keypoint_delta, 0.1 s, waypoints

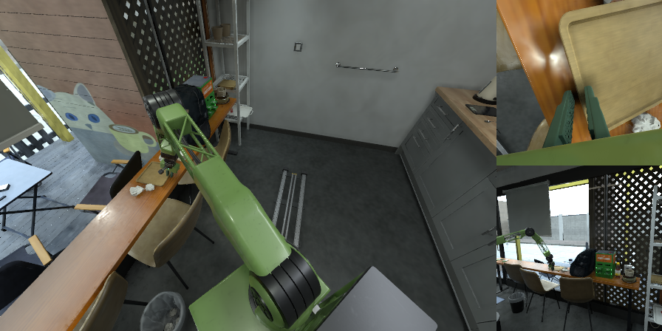R -539 984 878, -32 95 7, -92 -32 20, 19. Base. Camera 989, 0 71 71, 100 0 0

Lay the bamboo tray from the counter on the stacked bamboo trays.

R514500498494499501503502500 B500500500
